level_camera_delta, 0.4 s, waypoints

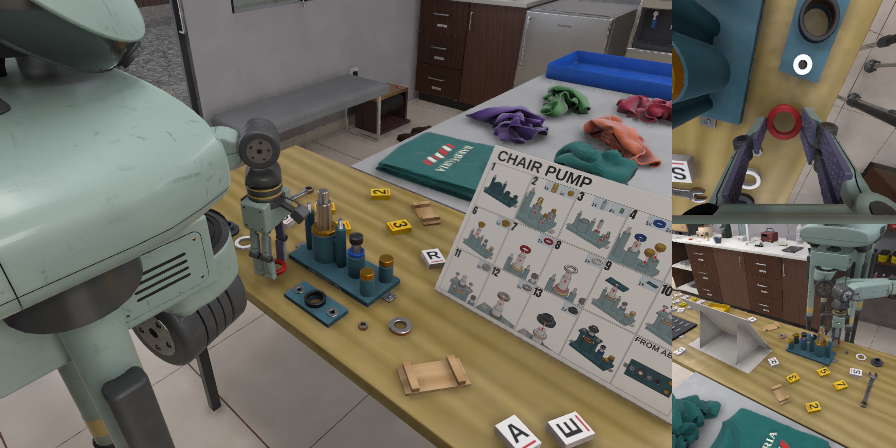R -135 557 737, 0 100 0, -47 0 -88, 44. Base. Camera 598, -1 54 84, 100 2 0

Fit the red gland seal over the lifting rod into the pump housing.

R555364527500491500499
